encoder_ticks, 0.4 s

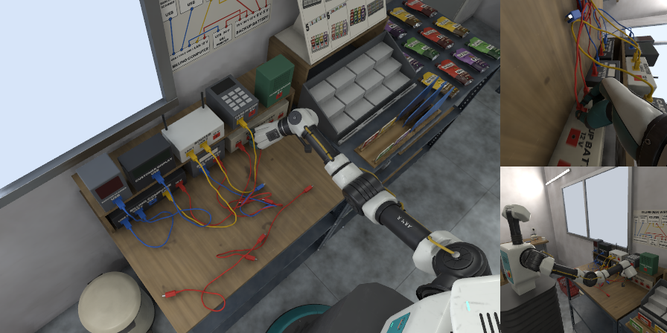R joints 51 27 46 64 -66 -119, 685 -406 865, 68 -14 -72, 21 98 1, 0, tips 17 36 123, 17 57 125, 6 45 63, -10 43 56, -22 42 51. Torso joints 332. Base. Camera 296 249 1967, 26 -43 -86, -81 -58 5
2633,2357,2568,2781,1299,689,0,17,36,123,17,57,125,6,45,63,-10,43,56,-22,42,51,332,0,0,2048

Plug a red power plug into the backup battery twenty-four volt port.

2599,2361,2624,2780,1302,718,0,20,68,107,23,24,106,6,45,63,-10,42,56,-21,41,51,332,0,0,2048
